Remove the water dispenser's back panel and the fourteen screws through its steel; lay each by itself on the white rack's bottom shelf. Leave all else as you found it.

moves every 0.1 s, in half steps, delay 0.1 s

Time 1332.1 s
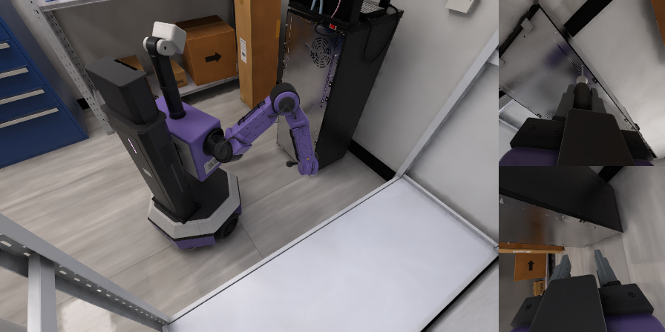C549 R570723465523550583539574445047e526618430 L504766560586500551470419550029e387720540

L500500500620500569500
L500500500621500568500e502498501
L500498500620500569500
L500498500622500570500
L500498500622500570500e502500501
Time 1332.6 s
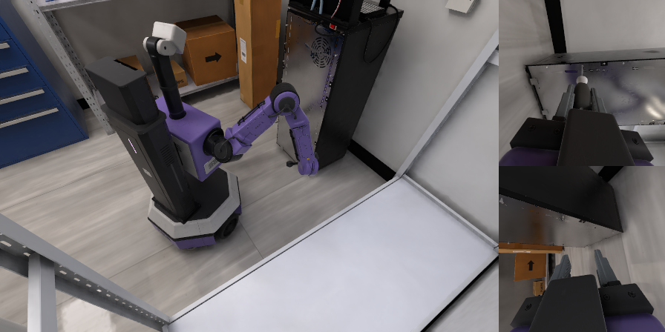C549 R570723465523550583539574445047e526618430 L504766560586500551517406472029e387720540

L500500500623500569500
L500500500621500568500
L500498500620500569500e503498500
L500498500620500569500
L500498500620500569500
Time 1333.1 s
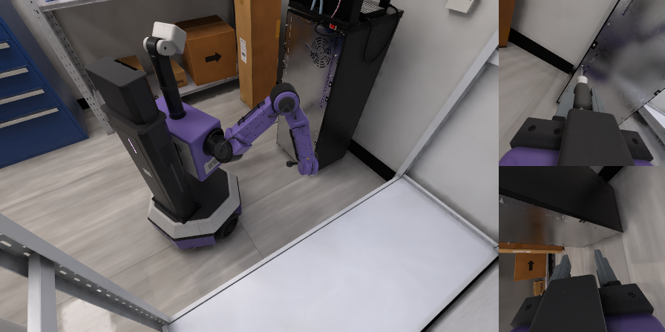C549 R570723465523550583539574445047e526618430 L504766560586500551549473417029e387719541

L502498501622500570500e503500500
L502498501622500570500
L502498501617500567500
L503498502596500555500
L506498502571500539500
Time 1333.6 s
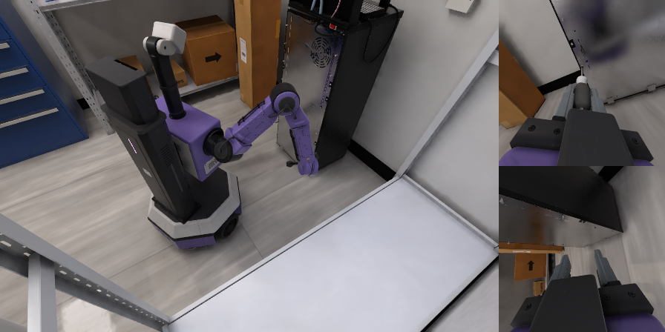C549 R570723465523550583539574445047e527618430 L504766560586501551539563433029e388719541

L506500502541500522500e505502496
hold
L503498502
hold
hold
